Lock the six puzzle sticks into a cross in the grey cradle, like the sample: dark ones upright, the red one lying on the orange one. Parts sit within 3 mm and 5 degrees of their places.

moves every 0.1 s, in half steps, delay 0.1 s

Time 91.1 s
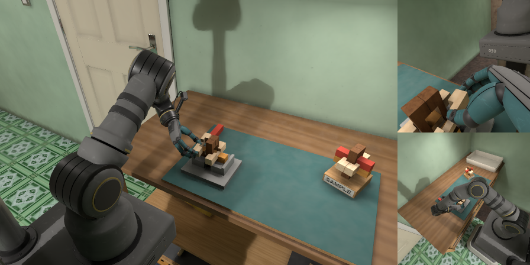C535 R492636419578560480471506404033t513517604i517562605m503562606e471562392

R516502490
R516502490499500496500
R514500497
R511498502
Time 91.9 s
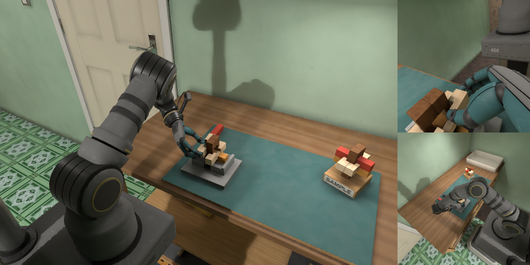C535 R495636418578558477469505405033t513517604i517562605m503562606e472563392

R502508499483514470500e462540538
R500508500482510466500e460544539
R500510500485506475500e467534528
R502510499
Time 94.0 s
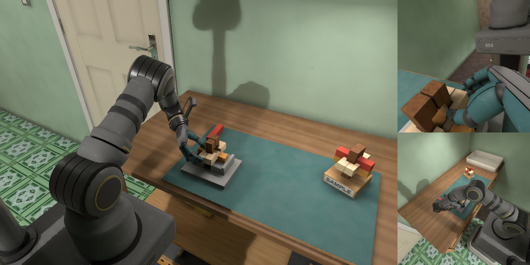C535 R497641417576558470460505408034t514516604i517563605m503563606e470565395

Rt500499500i500502500m500502500
Rt500498500i500502500m500503500
Rt499495500i500505500m500505500
Ri500503500m500503500
Ri500501500
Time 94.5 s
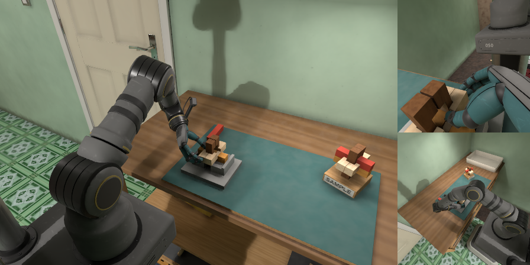C535 R497641417576558470460505408041t514513604i517567605m503567606e470566395

Rt498498500
Rt498499500
hold
Rt498500500
R502500499
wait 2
Rt498500500
R500498500500498500500t497499500i500501500m500501500
R487484506504488499500
R472468516507474496500
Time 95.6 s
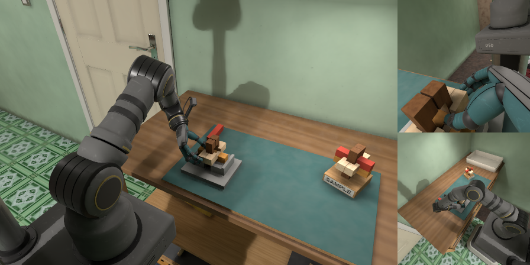C535 R497640417576558470460506408045t513510604i517568605m503568606e470565395

R462460530508462493500t499499500
R461460541508456493500t501500500
R466468550506452494500t502500500
R474476553506450494500
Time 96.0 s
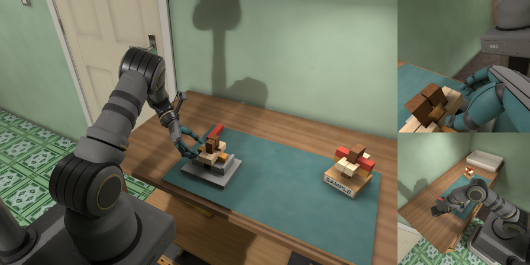C535 R492636421581556485476510403047t511510604i518569605m503569606e465560394

R483484555504448494500
R493492553502448495500
R501498552501448497500
R507502552499448498500
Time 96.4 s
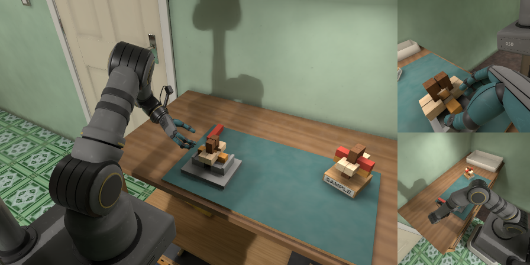C535 R489632430584554510503513401046t513510604i518569605m503569606e460557393

R513508550497448499500
R519510549496448499500
R522514545496448499500
R527516542494448500500
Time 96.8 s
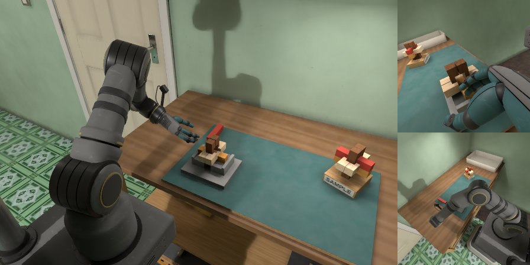C535 R490633438579553529527512404046t513510604i518569605m503569606e459555393

R529520536492448503500
R532524531491448503500
R534528526488448502500
R538532523486450503500
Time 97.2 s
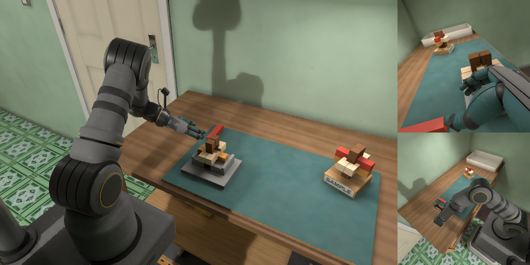C535 R494637446567556550555508417046t513510604i518569605m503569606e460554392

R541534520484450503500
R541536520482452504500
R539540521482452504500
R532542521482456504500
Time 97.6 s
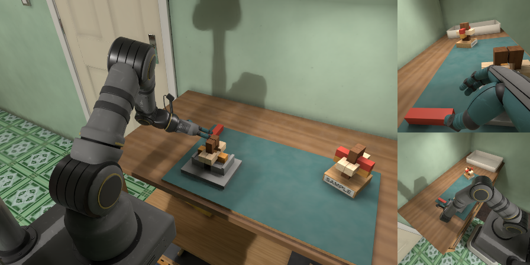C535 R499642450551561561575503434046t513510604i518569605m503569606e463553390

R522534516489468504500
hold
hold
hold
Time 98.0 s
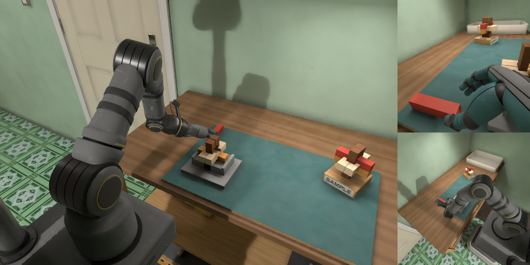C535 R503647453538566564586500449046t513510604i518569605m503569606e465555390

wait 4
R502498499
hold
hold
R505512502t500505500i500495500m500494500
R508524510
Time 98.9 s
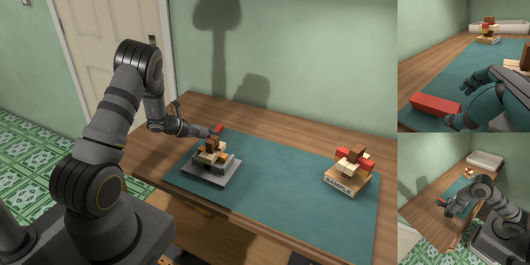C535 R503648453537567565587500450046t513510604i518568605m503569606e466554390

R509534514t500505500i500495500m500494500
R509532514t500504500i500495500m500494500
R508524510t500504500i500495500m500494500
R504514507t500504500i500495500m500494500
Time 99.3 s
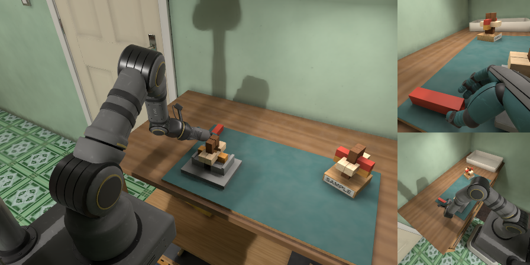C535 R504653455537567565587500450033t513516605i517562605m503560606e466558392

Rt500504500i500495500m500494500
Rt500504500i500495500m500494500
Rt500505500i500495500m500494500
Rt500502500i500495500m500498499
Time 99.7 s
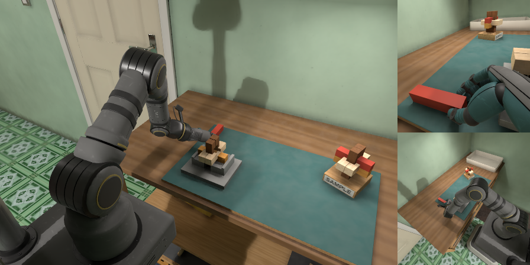C535 R505654456537566565587500450022t513520605i517555605m503554606e467560393

Rt499500500i500495500
Rt500503500i500499500m500497499
Rt501513497i500495498m500494499
Rt502522493i500489495m501492497
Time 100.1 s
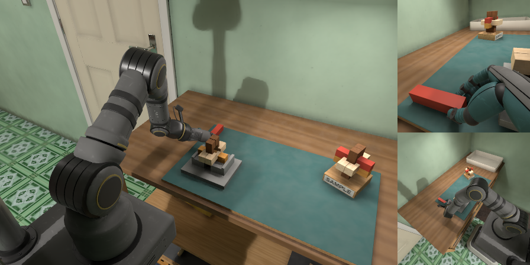C535 R505654456537567565587500450021t513519605i517553606m503552606e467560393

Rt502527490i499485494m501490496
R502500499t502525491
Rt503524491
Rt502524491
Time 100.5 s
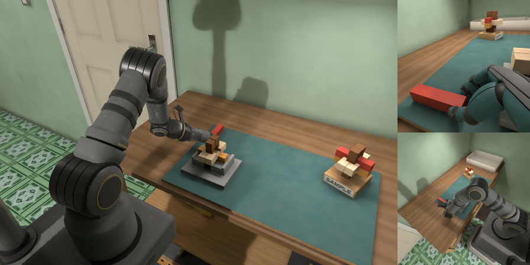C535 R504654456537567565587500450018t514522604i517552605m504552606e467560393

hold
Rt500524492i500487496
Rt499524491i500487495
hold
hold
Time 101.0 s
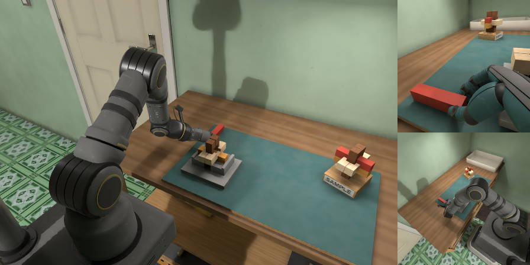C535 R505654456537567565587500450018t514522604i517553605m504552606e467560393

hold
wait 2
R507476496496490508500
R512454492493482517500
R524434483492472526500
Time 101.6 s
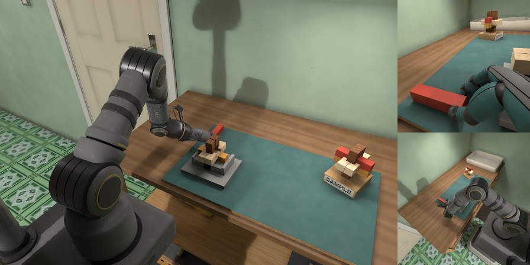C535 R505654456536567565587501451018t513522604i517553605m504552606e467559393

R533428472493466530500
R539430466493462530500
R543434460495460529500
R545440457497458528500
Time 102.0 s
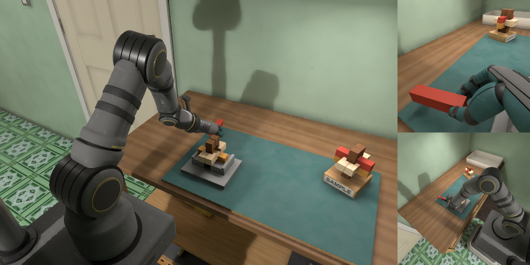C535 R508644453515573566593512465018t513522604i517553605m504552606e469547381

R547446452499458528500
R548454448502456525500
R546462444506456523500
R546474438507454521500
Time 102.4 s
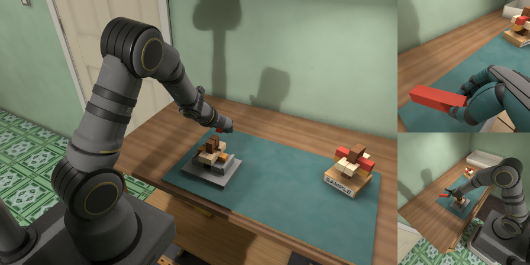C535 R513636447492575566596524484018t512522604i517553605m504553606e470539368

R546482431508454518500
R549488426512452515500
R547492422515452512500
R547498422517452507500
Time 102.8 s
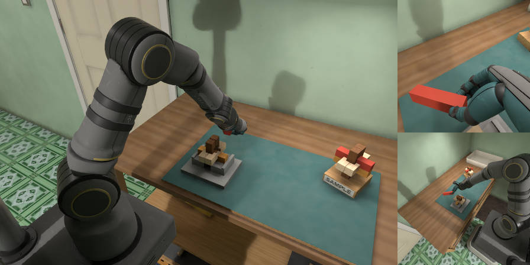C535 R520632436466570563593535511018t512522604i517553605m504553606e476538357

R546500423518454504500
R543504428522454501500
R540504431521454499500
R536506437521454495500
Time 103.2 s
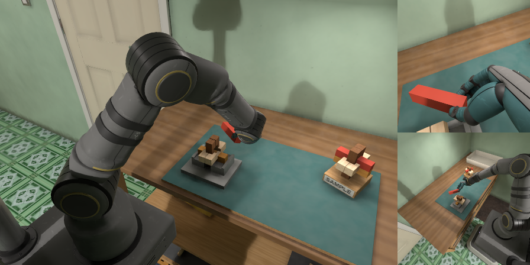C535 R527631424448563558586536537018t512522604i517553605m504553606e485542347

R530506441522456490500
R526506447521456488500
R522506454522458484500
R518506460521458482500
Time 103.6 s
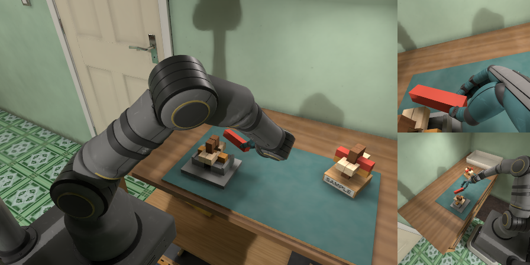C535 R532632414437559551575527561018t512522604i517553605m504553606e492548340

R514506466520460478500
R511506471519460476500
R507506477517462475500
R497510486516462473500
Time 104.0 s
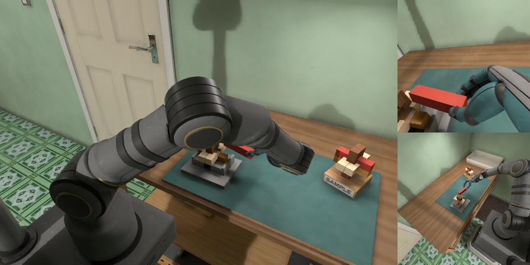C535 R534633408433561543561512578018t512522604i517553605m504553606e497555336

R490514495512466473500
R487512500507476478500
R492508501504486488500
hold
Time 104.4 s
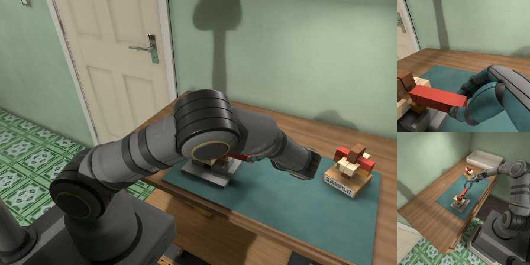C535 R533635406435567535546498589018t512522604i517553605m504553606e500558335

hold
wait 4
R499500503
hold
hold
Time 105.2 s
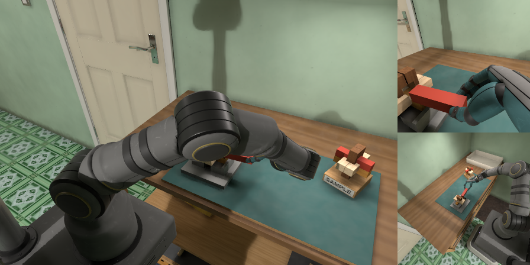C535 R533636406435568534544497590018t512522604i517553605m504553606e500559335

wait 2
R495506504500504500500
R487510506498506501500
R486510509498508501500
R486506509
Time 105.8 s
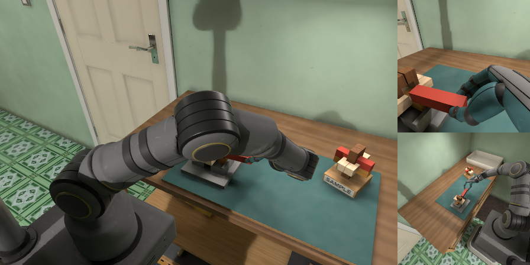C535 R532636407436568535545497589018t512522604i517553605m504553606e500559335

R492504509
R494502508500502500500
R493500504500506500500
R488500502500508500500
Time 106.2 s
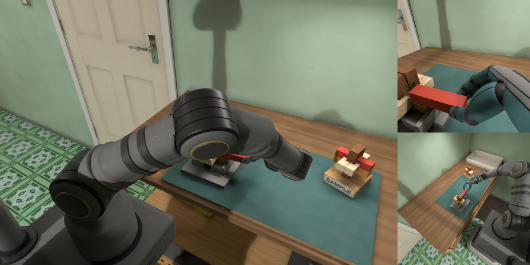C535 R530637408436568536547497588018t512522604i517553605m504553606e499558335

R483500500500510500500e487482494
R481500500500510500500e486482496
R480500503
R483500506
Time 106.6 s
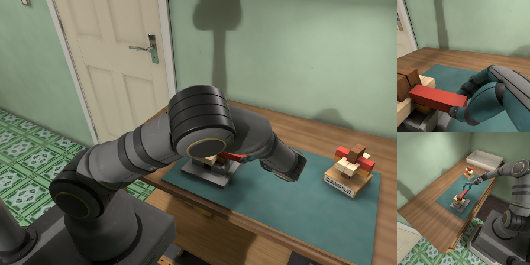C535 R528637408438568539551497586018t512522604i517553605m504553606e498556334

R487498506
hold
hold
hold
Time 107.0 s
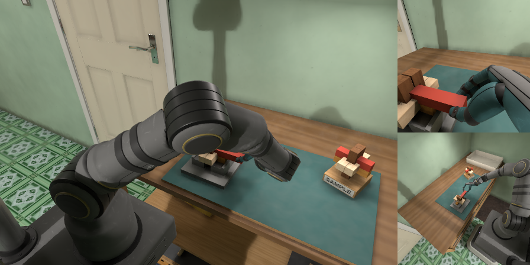C535 R526637409439568540553497585018t512522604i517553605m504553606e497554334

hold
R493500504
R486500507
R480500511
R479500512
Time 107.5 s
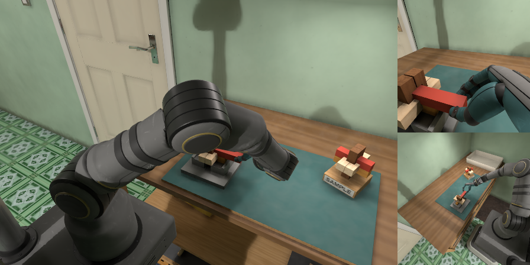C535 R525637410439568540553497585018t512522604i517553605m504553606e496554334

R481500513
R483500512
R485500512
R482500510
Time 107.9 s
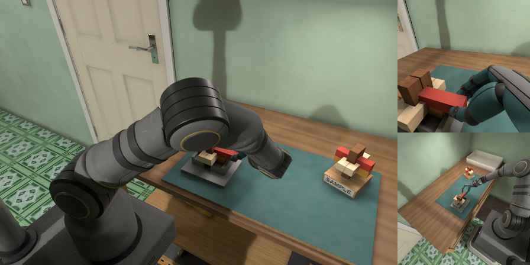C535 R522637411439568540553497585018t512522604i517553605m504553606e496553334

R480500511
R481500513
R477500514
R477498514
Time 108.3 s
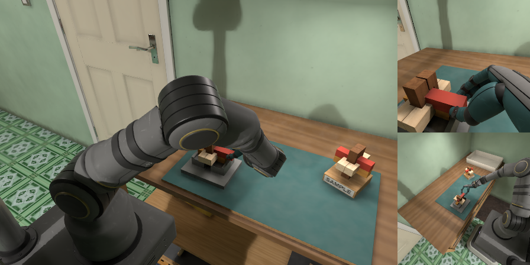C535 R519637413439568540553497585018t512522604i517553605m504553606e495552334

R475498515
R479500513
R483500512
R488500508
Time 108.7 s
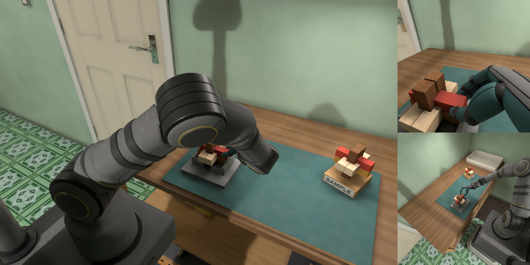C535 R515637415439568540553497585018t512522604i517553605m504553606e494552334

R492500507
hold
hold
hold
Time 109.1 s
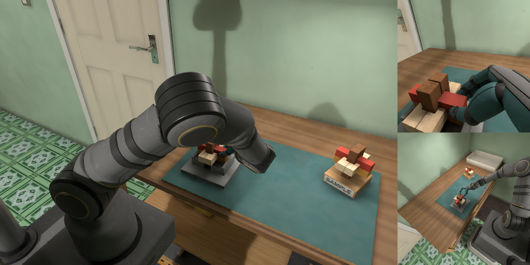C535 R514637416439568540553497585018t512522604i517553605m504553606e494551334

hold
Rt502512497i500493498m500495498
Rt499500500i500499500m500499500
Rt500499500i500501500m500501500
Rt500499500i500502500m500502500
Rt500499500i500502500m500502500
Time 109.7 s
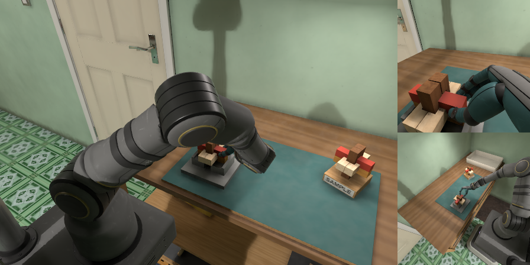C535 R514637416439568540553497585021t512520605i517554605m503554607e494551334

Rt500498500i500503500m500503500
Rt500493500i500508500m500510499
Rt500492500i500510500m500511499
Rt500495500i501507500m500508499
hold
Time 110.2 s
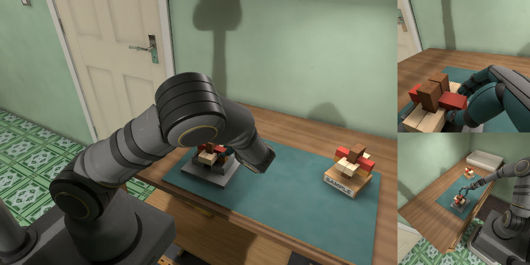C535 R514638416439568540553497585035t512515605i517562605m503563606e494551334

Ri501501500
hold
R504494499
R507488496
R516476490
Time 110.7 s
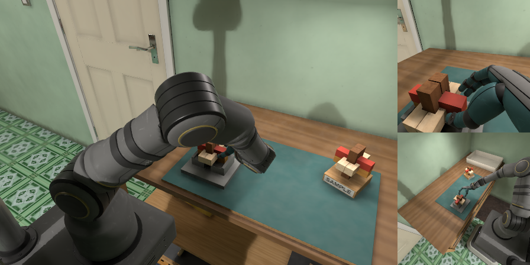C535 R514637416439568540553497585041t512513605i518565605m503566605e494551335

R524464483
R535446478
R543424471
R550400466
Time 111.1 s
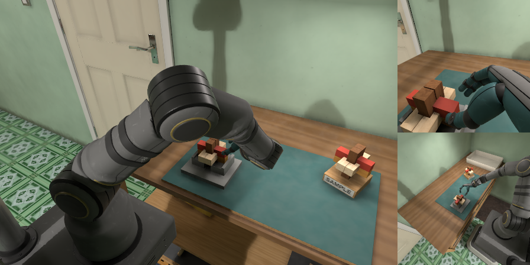C535 R518631414439568540553497585041t512513605i518565605m503566605e492549334

R553380463
R550376466
R542386473500500500500
R530414481
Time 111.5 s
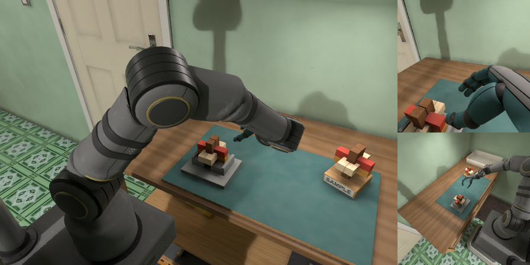C535 R526614408439569540553497585041t512513605i518565605m503566605e485542335

R518448490
R507476496
hold
hold
